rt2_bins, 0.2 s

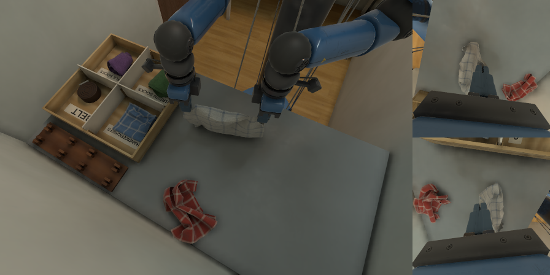R 433 -161 200, 8 3 -100, -94 -34 -9, 2. L 357 51 200, 8 3 -100, 94 34 9, 2. Base. Camera 664 68 731, -30 -22 -93, -50 86 -4

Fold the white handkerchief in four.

0 140 132 118 126 132 128 255 139 132 118 127 131 128 255 128 128 128
